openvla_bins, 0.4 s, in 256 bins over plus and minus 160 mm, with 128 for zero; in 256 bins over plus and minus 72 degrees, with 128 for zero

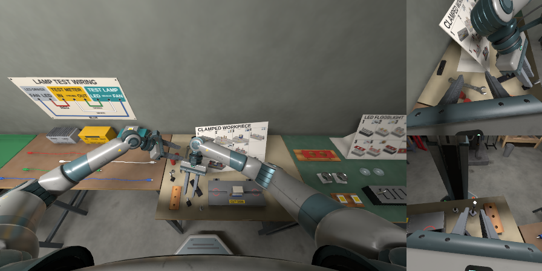R -71 293 690, -18 97 13, -96 -20 19, 32. L -133 96 754, 67 31 67, 31 71 -63, 65. Base. Head 0 48. Camera 793, 0 -67 -75

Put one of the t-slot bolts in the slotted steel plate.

127 139 130 128 126 127 65 128 128 128 128 128 128 130 128 128 128 128 128
